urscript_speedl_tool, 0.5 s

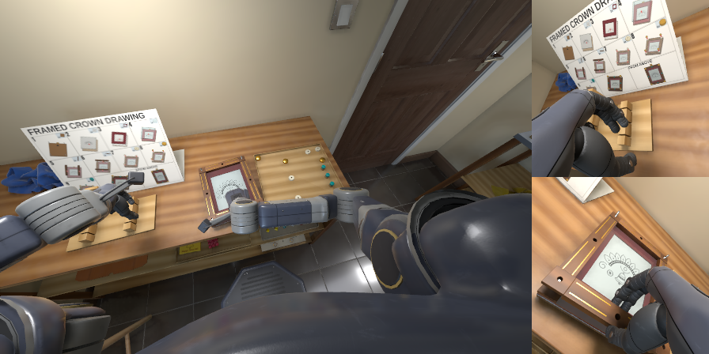R -107 612 249, 0 100 0, -37 0 93, 23, tips 15 28 125, 24 66 125, 6 66 126, -10 43 56, -22 42 51. L -378 467 192, 0 100 0, 68 0 -73, 35, tips 15 -22 124, 24 -71 125, 7 -72 125, -10 -40 66, -21 -39 60. Base. Head -13 57. Camera 1468, 0 84 54, 100 0 0

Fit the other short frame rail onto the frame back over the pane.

speedl(in_tool([0.000, -0.001, 0.009, 0.00, 0.00, 0.00]), a=5) # right
rq_move(234) # right
set_thumb([0.000, 0.000, 0.000]) # right
set_index([0.000, 0.000, 0.000]) # right
set_middle([0.000, 0.000, 0.000]) # right
set_ring([0.000, 0.000, 0.000]) # right
set_little([0.000, 0.000, 0.000]) # right
speedl(in_tool([0.000, 0.000, 0.000, 0.00, 0.00, 0.00]), a=5) # left
rq_move(162) # left
set_thumb([0.000, 0.000, 0.000]) # left
set_index([0.000, 0.000, 0.000]) # left
set_middle([0.000, 0.000, 0.000]) # left
set_ring([0.000, 0.000, 0.000]) # left
set_little([0.000, 0.000, 0.000]) # left
set_base([0.000, 0.000, 0.000])
set_head([0.00, 0.00])
